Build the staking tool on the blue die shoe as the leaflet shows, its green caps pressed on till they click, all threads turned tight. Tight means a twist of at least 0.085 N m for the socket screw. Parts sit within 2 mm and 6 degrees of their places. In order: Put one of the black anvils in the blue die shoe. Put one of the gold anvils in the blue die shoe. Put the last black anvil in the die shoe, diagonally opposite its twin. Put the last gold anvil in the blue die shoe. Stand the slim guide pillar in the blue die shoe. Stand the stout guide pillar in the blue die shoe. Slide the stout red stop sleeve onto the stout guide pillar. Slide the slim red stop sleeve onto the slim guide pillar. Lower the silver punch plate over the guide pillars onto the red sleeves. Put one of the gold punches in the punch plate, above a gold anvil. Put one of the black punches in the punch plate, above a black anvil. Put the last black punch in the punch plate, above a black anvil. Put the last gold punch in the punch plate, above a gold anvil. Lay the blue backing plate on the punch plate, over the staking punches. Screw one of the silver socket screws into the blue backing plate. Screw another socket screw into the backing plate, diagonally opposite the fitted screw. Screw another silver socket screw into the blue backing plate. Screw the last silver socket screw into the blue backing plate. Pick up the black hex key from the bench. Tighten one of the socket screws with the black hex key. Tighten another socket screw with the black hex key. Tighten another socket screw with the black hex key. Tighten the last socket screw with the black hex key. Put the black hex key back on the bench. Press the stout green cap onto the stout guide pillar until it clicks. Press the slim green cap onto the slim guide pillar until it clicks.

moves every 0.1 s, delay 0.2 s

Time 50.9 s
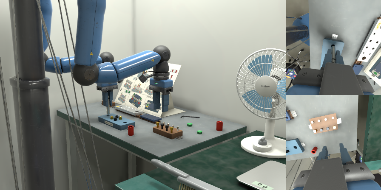C513 R519598589500600500564500423041e448552555 L455611657500600501577499564015e377552642

L500504500
L500505500
L500505500
L500504500
L500504500
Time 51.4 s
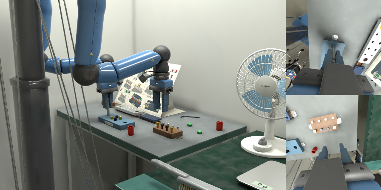C513 R519598589500600500564500423041e448552555 L455613657500600501577499564015e377552642

L500505500
L500505500
L500504500
L500504500
L500503500
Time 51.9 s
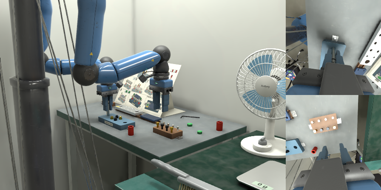C513 R519598589500600500564500423041e448552555 L455617657500600501577500564015e377552642

L500501500
hold
hold
L500500500500500500510
L500500500500500500507
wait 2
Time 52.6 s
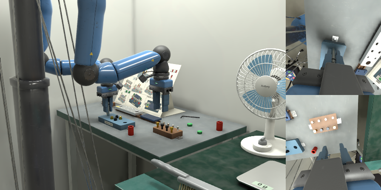C513 R519598589500600500564500423041e448552555 L455618657500600501577500564015e377552642

hold
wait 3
L500491500
L500481500
L500476500
L500474500
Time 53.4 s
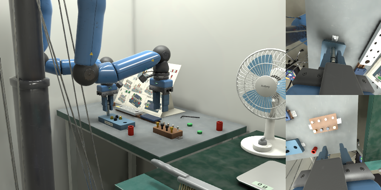C513 R519598589500600500564500423041e448552555 L455615657500600501577500564022e377552642

L500470500
L500469503500500500503
L499475520
L498482538500500501504
L498489550
